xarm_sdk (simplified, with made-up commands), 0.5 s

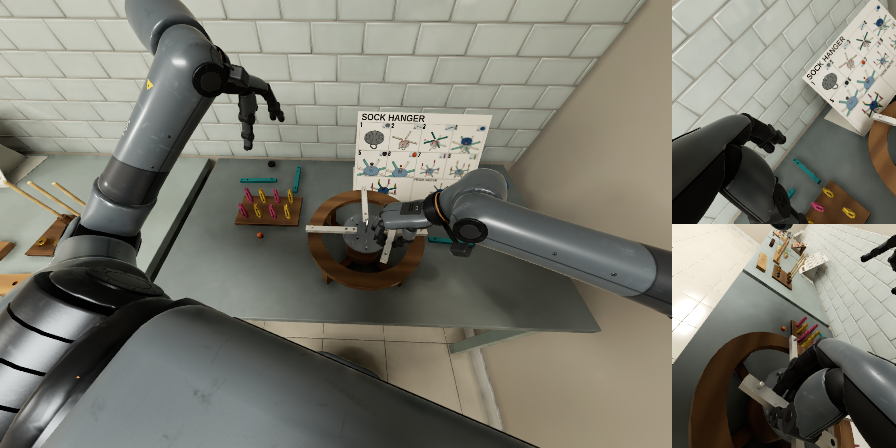R 429 4 977, 1 4 -100, 1 100 4, 11, tips 17 31 123, 25 59 125, 6 59 124, -13 42 56. L 499 338 1159, 1 0 -100, -100 1 -1, 96, tips 17 13 122, 29 -106 123, 6 -107 125, -13 -40 67. Base. Camera 118 25 1445, 55 20 -81, 35 -94 0
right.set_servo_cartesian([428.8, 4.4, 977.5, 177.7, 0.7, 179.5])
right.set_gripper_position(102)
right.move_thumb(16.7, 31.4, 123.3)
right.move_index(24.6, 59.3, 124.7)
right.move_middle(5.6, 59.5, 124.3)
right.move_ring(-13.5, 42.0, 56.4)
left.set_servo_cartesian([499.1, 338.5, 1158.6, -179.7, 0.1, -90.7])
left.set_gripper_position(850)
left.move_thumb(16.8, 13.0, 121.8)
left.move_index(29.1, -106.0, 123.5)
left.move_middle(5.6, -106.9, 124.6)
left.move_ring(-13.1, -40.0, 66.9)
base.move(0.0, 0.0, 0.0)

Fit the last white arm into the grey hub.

right.set_servo_cartesian([372.4, 38.8, 955.9, 177.5, 0.3, 197.3])
right.set_gripper_position(0)
right.move_thumb(17.7, 41.1, 120.3)
right.move_index(24.5, 54.6, 123.4)
right.move_middle(5.6, 54.9, 122.8)
right.move_ring(-13.3, 42.0, 56.3)
left.set_servo_cartesian([499.3, 338.5, 1158.5, -179.7, 0.1, -90.7])
left.move_thumb(16.8, 12.6, 122.0)
left.move_index(29.1, -105.9, 123.5)
left.move_ring(-13.0, -40.1, 67.3)
